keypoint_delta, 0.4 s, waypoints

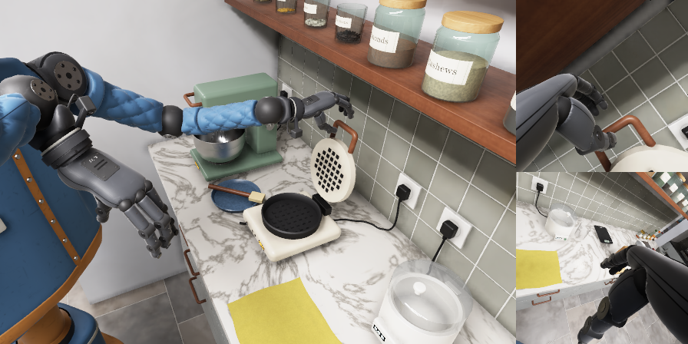R -190 401 405, 0 100 0, 94 0 -34, 96, tips 17 -13 122, 29 106 123, 6 107 125, -18 107 121. L 228 486 893, 65 72 26, -65 70 -30, 39, tips 17 -19 123, 26 -75 124, 6 -74 125, -15 -75 121. Camera 1760, 0 59 80, 100 0 0

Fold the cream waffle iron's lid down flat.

R500500500 L511513505505493503492506497t500495500i500504500m500506499r500505500
